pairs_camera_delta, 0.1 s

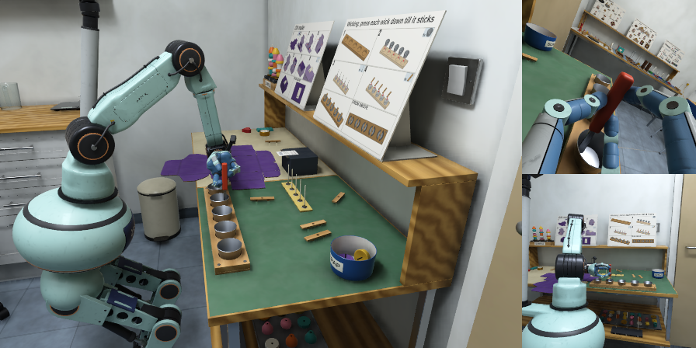R -108 2 1040, 21 33 -92, -98 9 -19, 26, tips 0 -11 147, 21 14 148, -21 16 148. Base. Camera 503, -1 -93 -38

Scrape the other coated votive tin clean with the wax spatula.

position x=-15 y=-7 z=+17 rotation rx=-0.1 ry=-0.2 rz=-0.3 grip=-15 thumb thumb_x=+0 thumb_y=+19 thumb_z=-12 index index_x=-5 index_y=-14 index_z=-4 middle middle_x=+3 middle_y=-15 middle_z=-3 | base forward=+0 left=+0 turn_left=+0.0
